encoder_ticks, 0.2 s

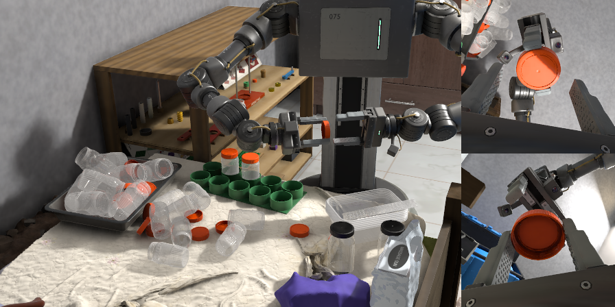R joints 58 39 -70 89 -34 52 89, 502 -71 267, -26 97 0, -73 -20 65, 54. L joints 64 37 -100 113 16 0 167, 490 -29 267, 26 -96 0, 26 7 96, 76. Torso joints 498. Base. Camera 1983 2 923, -88 -20 -44, -20 98 -5
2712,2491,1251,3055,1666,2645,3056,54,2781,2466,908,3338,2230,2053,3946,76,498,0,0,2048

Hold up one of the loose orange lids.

2709,2485,1254,3062,1668,2633,3060,44,2780,2452,912,3327,2227,2048,3948,76,498,0,0,2048
